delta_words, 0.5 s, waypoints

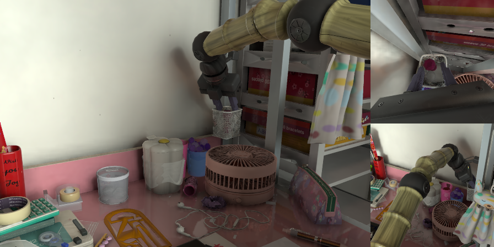R 129 200 994, 33 80 50, 85 -1 -53, 41. Camera 394, 0 24 97, 100 -2 0

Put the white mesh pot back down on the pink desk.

R up 1 near 1 tipaway 0 open 4
